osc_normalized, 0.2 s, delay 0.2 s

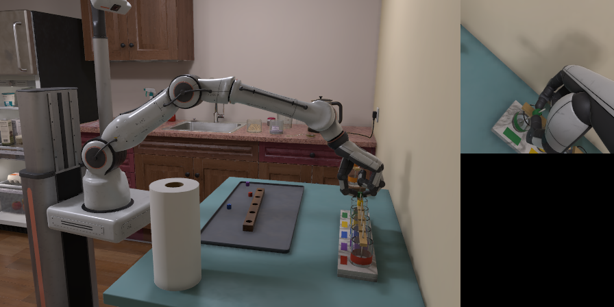R 858 235 83, 0 0 -100, 96 28 0, 4, tips 24 48 154, 26 83 156, 9 64 89, -15 61 79, -31 59 72. Base. Camera 938 -971 486, -39 89 -22, 92 40 0

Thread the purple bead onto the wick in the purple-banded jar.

[-0.003, -0.004, 0.116, 0.000, 0.000, 0.000, 0.84, 0.001, -0.010, 0.000, 0.000, 0.017, -0.001, 0.000, -0.019, 0.062, 0.002, -0.022, 0.059, 0.000, -0.014, 0.044, 0.000, 0.000, 0.000]
